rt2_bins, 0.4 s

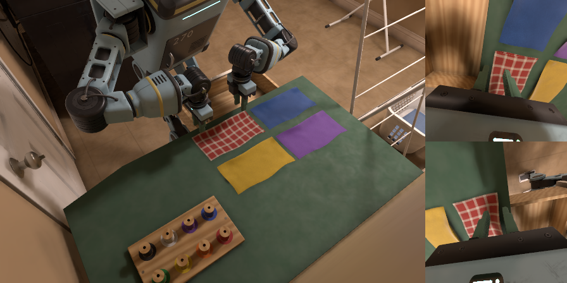R 369 -208 866, 0 0 -100, -99 15 0, 29. L 398 -22 864, 9 -2 -100, 98 -17 9, 32. Base. Camera 860 -603 1645, -42 40 -81, 68 73 0

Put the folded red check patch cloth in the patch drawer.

0 127 129 118 127 122 128 181 128 128 118 128 128 128 182 128 128 128
